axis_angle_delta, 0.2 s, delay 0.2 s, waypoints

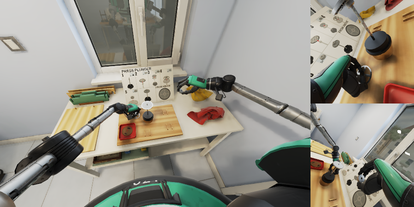R 516 -231 1041, 31 49 -82, 43 70 57, 17, tips 14 30 124, 24 62 125, 6 62 125, -11 43 56, -22 42 51. L 580 65 773, 6 -4 -100, -65 76 -7, 5, tips 18 -32 106, 18 -61 108, 6 -44 64, -10 -41 57, -22 -41 52. Base. Head -9 47. Camera 88 -12 1435, 66 -10 -74, -15 -99 0

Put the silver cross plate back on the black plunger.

right position: 0.0 0.0 0.0; rotation: -0.69 0.29 0.66 0.2; gripper: 0.3; thumb: 0.1 1.1 -0.3; index: -0.1 -0.5 -0.1; middle: 0.0 -0.6 -0.2; ring: 0.0 0.0 0.0; little: 0.0 0.0 0.0
left position: -0.3 -0.2 3.9; rotation: -0.28 0.60 0.75 0.9; gripper: 0.0; thumb: 0.1 -0.3 -0.2; index: 0.1 0.7 -0.3; middle: 0.0 -0.1 -0.1; ring: -0.1 -0.1 -0.1; little: 0.0 0.0 0.0
base: 0.0 0.0 0.0
head: 0.8 -0.3
